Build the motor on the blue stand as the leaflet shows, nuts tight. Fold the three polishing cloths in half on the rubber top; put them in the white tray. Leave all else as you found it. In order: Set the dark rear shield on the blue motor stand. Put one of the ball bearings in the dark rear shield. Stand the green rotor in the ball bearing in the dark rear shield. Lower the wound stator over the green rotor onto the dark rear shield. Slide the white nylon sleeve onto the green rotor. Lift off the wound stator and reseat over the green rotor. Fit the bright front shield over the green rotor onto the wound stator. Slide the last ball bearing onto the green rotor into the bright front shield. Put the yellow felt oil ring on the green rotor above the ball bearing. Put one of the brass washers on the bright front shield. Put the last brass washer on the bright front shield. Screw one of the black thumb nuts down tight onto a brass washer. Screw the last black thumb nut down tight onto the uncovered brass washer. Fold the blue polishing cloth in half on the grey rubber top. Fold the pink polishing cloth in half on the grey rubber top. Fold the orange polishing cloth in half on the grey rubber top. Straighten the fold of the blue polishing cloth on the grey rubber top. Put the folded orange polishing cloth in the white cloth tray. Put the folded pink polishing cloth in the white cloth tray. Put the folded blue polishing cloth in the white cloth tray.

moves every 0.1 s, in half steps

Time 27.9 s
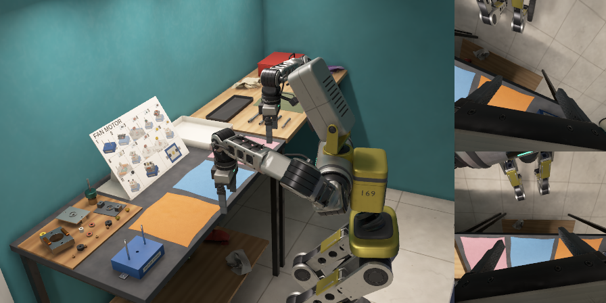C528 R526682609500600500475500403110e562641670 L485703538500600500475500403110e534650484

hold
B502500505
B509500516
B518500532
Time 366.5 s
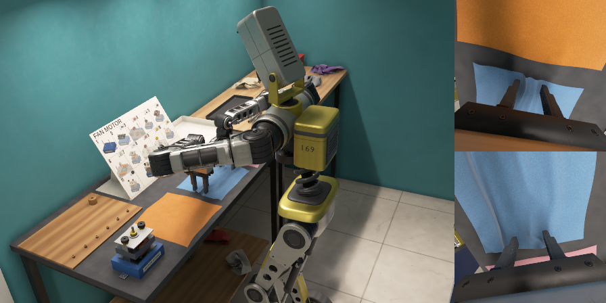C528 R481743661500600500413500549041e533688711 L455743617500600500413500550042e436670550

R500504500500500500490
R500504502500500500503
R500504502500500500493 L500504498500500500490
R500504500500500500490 L500504498500500500490
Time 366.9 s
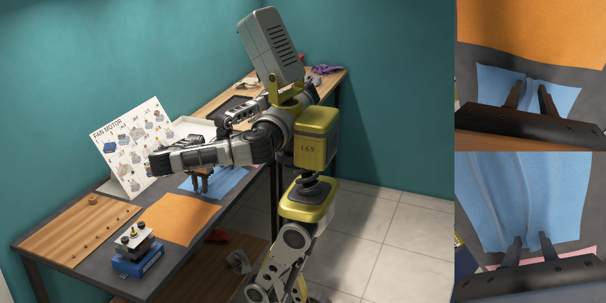C528 R481743661500600500413500549033e533688711 L455743617500600501413500550032e436670550

L500504500498500500503
R500504500500500500504
hold
R500504500500500500490 L500504498500500500490
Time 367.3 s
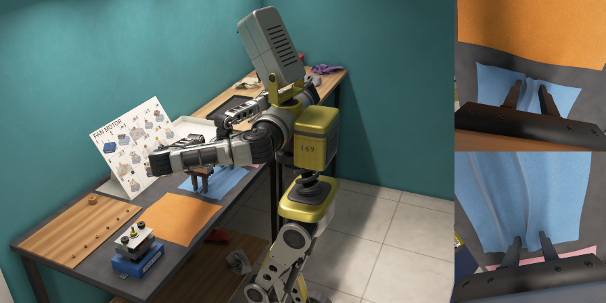C528 R481743661500600500413500549036e533688711 L455743617500600500413500550034e436670550

R502504500500500500490 L500504498500500500490e500496502
Le500496502
hold
hold
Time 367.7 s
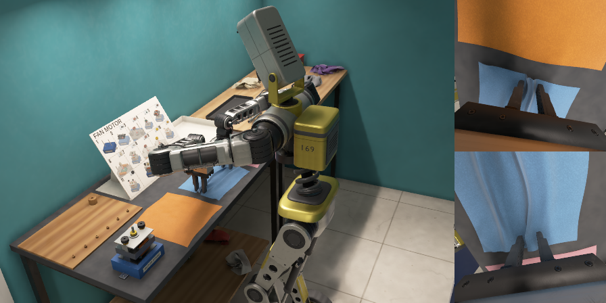C528 R481743661500600500413500549026e533688711 L455743617500600500413500550026e436669550

R500504502500500500490 L498504500500500500492
R500504502500500500490
R500504502500500500503
hold
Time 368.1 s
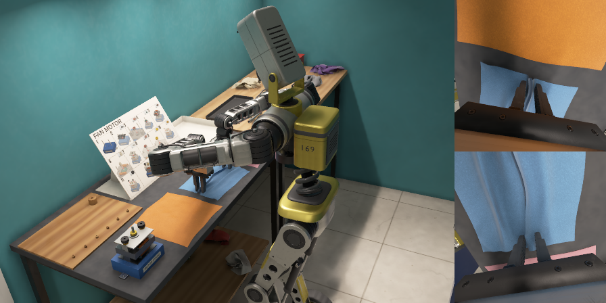C528 R481743661500600500413500549020e533688711 L455743617500600500413500550018e436669550

R502504500500502500490 L500504500500498498492
R502504500500502500490
L500504498500500500500
hold
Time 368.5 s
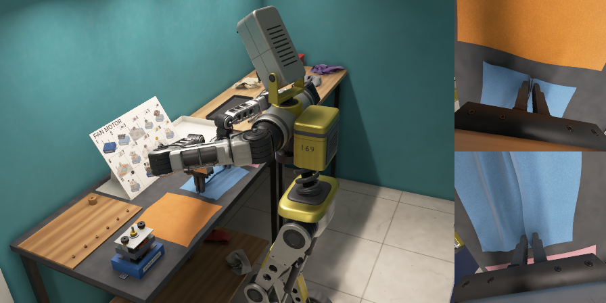C528 R481743661499600500413499550011e533688711 L455743617500600500413500549010e436669550

R502504500500500498494 L500504498500500500495
R502504500500500498494 L500504498500500500495
R504506500
hold
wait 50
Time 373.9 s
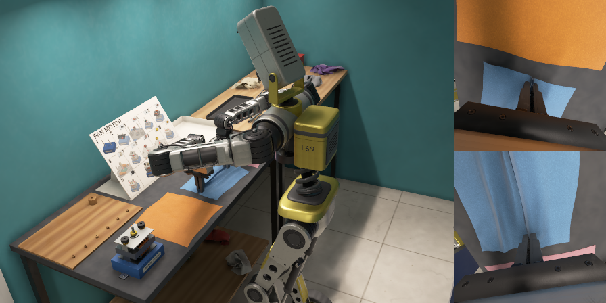C528 R481743661499600500413499549003e533688711 L455743617500600500413499550004e436669550

R504502500500500498511
R504498500500500498519
R506494497
R511492493500500500516
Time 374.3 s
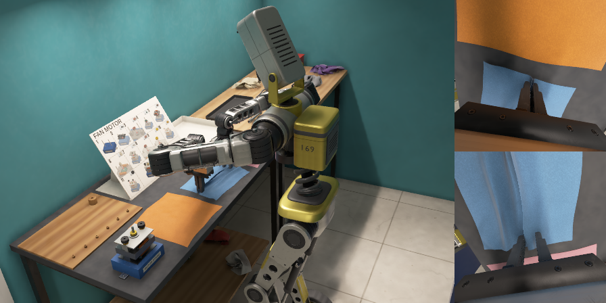C528 R482742660500600500413500549036e533688711 L455743617500600500413499550004e436669550

R515496493
R515500493
R510504495
R504508496
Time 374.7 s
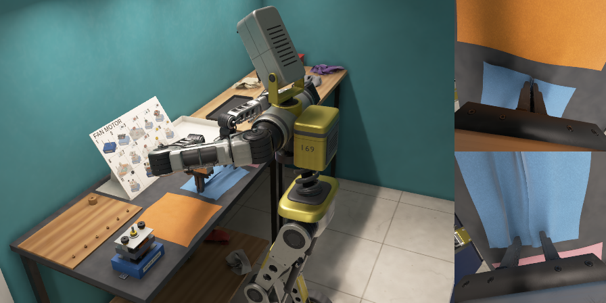C528 R485742659500600500413500549038e534688711 L455743617500600500413499550004e436669550

R500508498
R500508500
R500506500
R500504500500500500493
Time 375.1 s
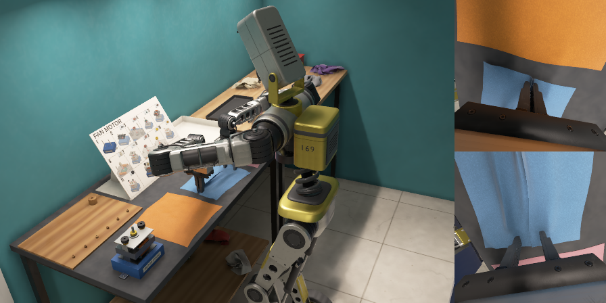C528 R485743659500600500413500549038e534689711 L455743617500600500413499550004e436669550

R498504502
R496504502500500500492
R496504504
R496504504500500500496
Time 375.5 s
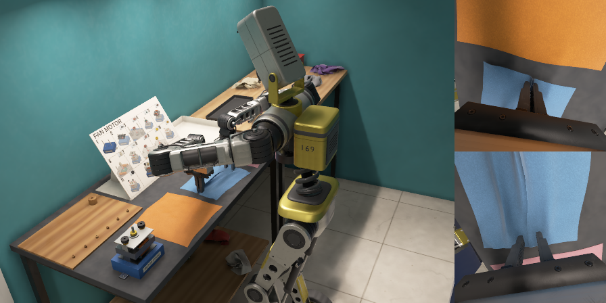C528 R484743659499600500413499549022e534688711 L455743617500600500413499550004e436669550

R494504503
R494504503500500500495
R494504505
R494504503500500498495
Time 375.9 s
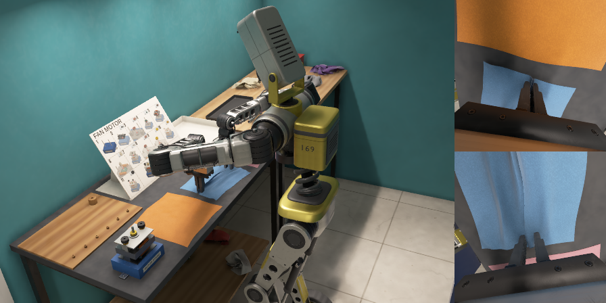C528 R483743660500600500413500549013e534688711 L455743617500600500413499550004e436669550

R494504505
R492504505500500500493
R489506507500500502493
R489508509
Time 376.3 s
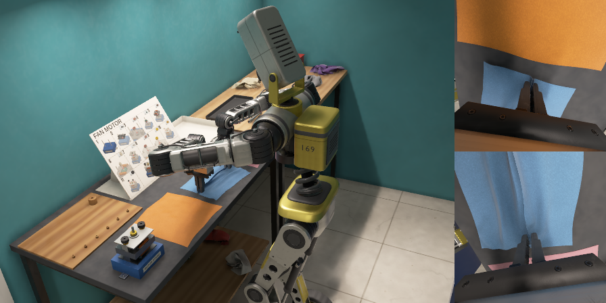C528 R482742660500600500413500549007e533688711 L455743617499600501413499550004e436669550

R491510509
hold
hold
R497510508502502500490
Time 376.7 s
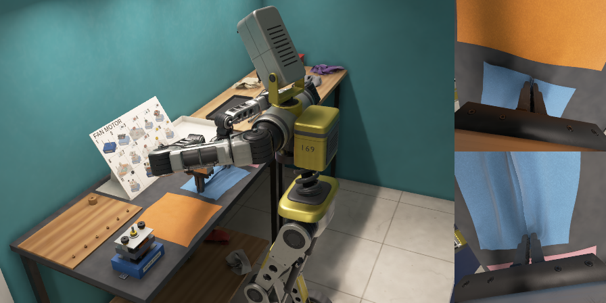C528 R481742660499600499413499549004e533688711 L455743617499600501413499550004e436669550

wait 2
R504508504 L500500500
R504506504 L500498500
R504504504 L498496500
R504500504 L498492500
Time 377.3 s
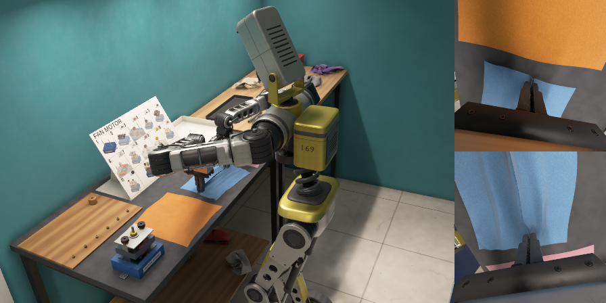C528 R481742660499600500413499549003e533688711 L455742617500600500413500550004e436669550

R502498504 L498492498
R502496502 L498490498
R502492502 L498488500
R502488502 L500486500
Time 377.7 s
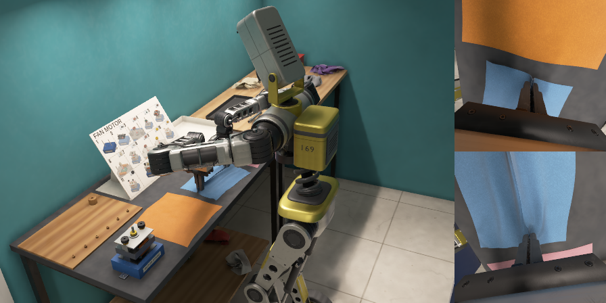C528 R481740660499600500413500549002e533687711 L455740617500600500413500549004e436668549

R502486502 L500484498
R502484502 L500484498
R502482502 L500484500
R500482502 L500484500
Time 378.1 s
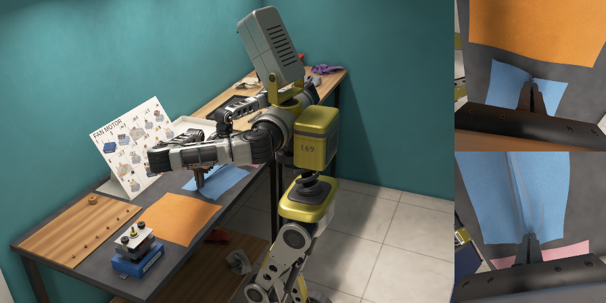C528 R481737660499600500413500549002e533686711 L455737617500600500413500549004e436666549

R500490502 L498488500
hold
hold
hold
R498492504 L498494500
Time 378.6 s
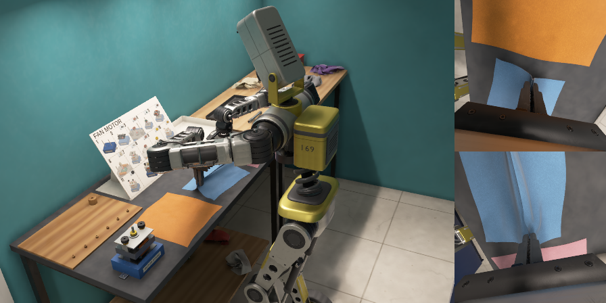C528 R481736660500600500413500549002e532685712 L455735617500600500413500549004e436666549

R496486506502500500500 L496486502500500502500
R491478507504500502500 L492478503502500504500
R489470507504500504500 L490472503502500504500
R487462509504500504500 L488464505502500504500
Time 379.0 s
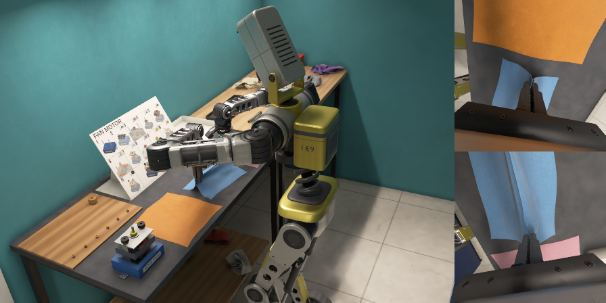C528 R479731661498600501413497549002e531683712 L453731618498600501413498549004e435663549

R485458511504500504500 L485458507503500506500
R483456513503500506500e494488502 L483456509503500506500e500470500
R481458512505500506500e492476503 L481456509503500508500
R477460516507500509500 L477460512503500508500
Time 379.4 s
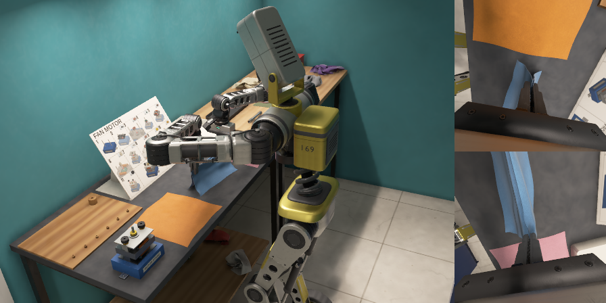C528 R476722664493600503413492549002e530679712 L450721620493600504413492549004e435658548

R470462518507500511500 L473462514505500510500
R468466519507500511500 L468466517507500513500
R466470521507500511500 L466470517507500513500
R468474519507500513500 L468476517505500512500
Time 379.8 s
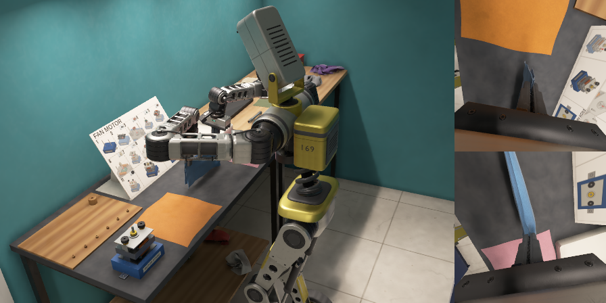C528 R469714667485599508414484548002e528674712 L444714623485599509414483549004e436654548

R472478518507500511500 L471480516505500510500
R477482516507502509500 L477482512505500508500
R481486512505502506500 L481486510503500508500
R487490509504500504500 L485492507502500506500
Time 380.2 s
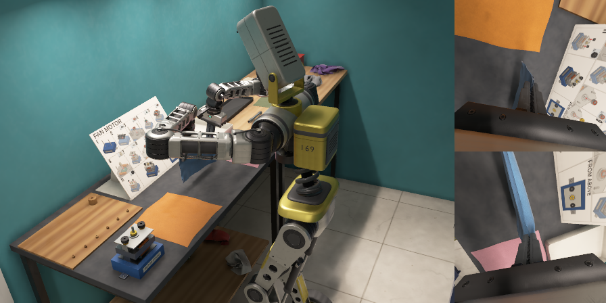C528 R464710670479597512416476548002e527672712 L439710626479597512416476548004e436653549

R492494505502500504500 L492496505
R496498504502500502500 L496498502502500502500
L498498500
hold
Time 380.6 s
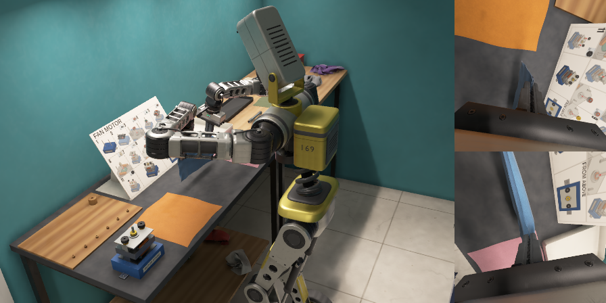C528 R463710671478597512416474548002e527672712 L438710627478597513416474548004e436652549

hold
hold
hold
hold
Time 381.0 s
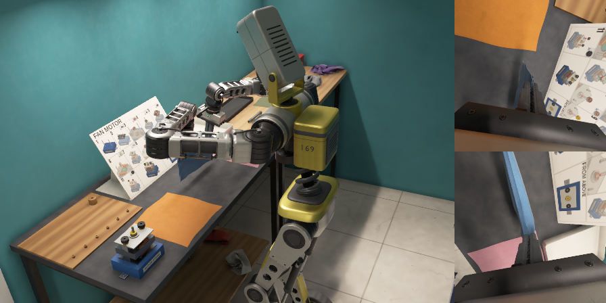C528 R463710671478597512416474548002e527672712 L438709627477597513416474548004e436652549

hold
hold
hold
hold
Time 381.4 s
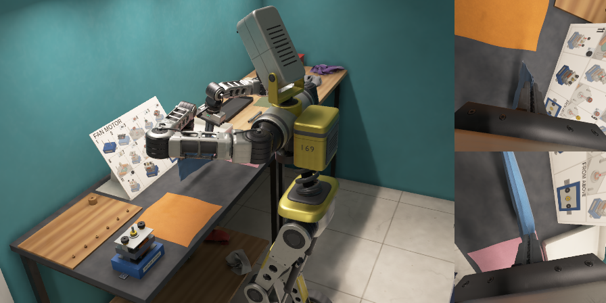C528 R463710671478597512416474548002e527672712 L438709627477597513416474548004e436652549

hold
hold
hold
hold
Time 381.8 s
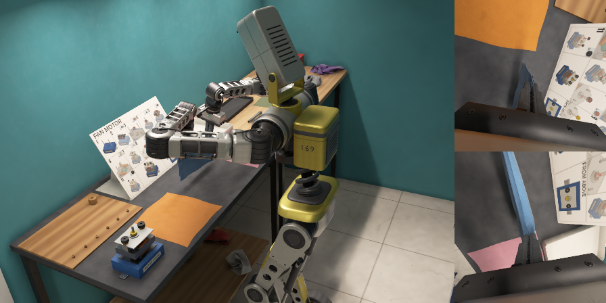C528 R463710671478597512416474548002e527672712 L438709627477597513416474548004e436652549

hold
R500506502502500502500 L496506502500500502500
R498514502504500504500 L492514503502500504500
R500524502505500506500 L490522505503500506500
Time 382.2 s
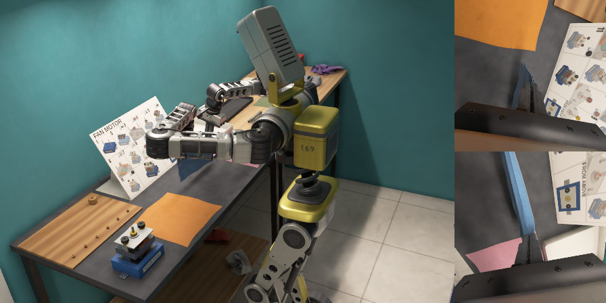C528 R463711671476596513416473547002e527673712 L437711627476596514416472548004e436653549

R504530500505500508500 L492528503503500508500
R510530495505500510500 L502530498505500508500
R519528491505500510500 L515530491505500510500
R523526488505500508500 L519528488505500510500
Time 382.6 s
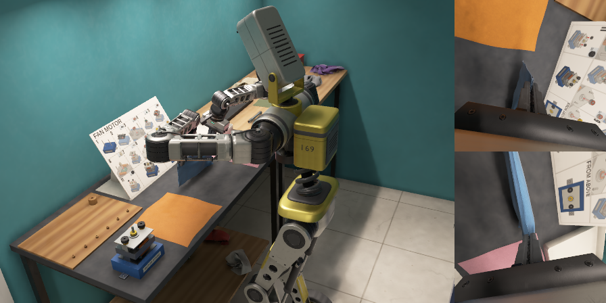C528 R465717670469594517418465546002e530676713 L437717627470594517418466546004e435656548

R523526490505502508500 L519526488505500508500
R521526490505502508500 L521526488505500508500
R521526488505500508500 L521526488503500508500e500510500
R523526488505500506500 L521526488503500508500e500510502
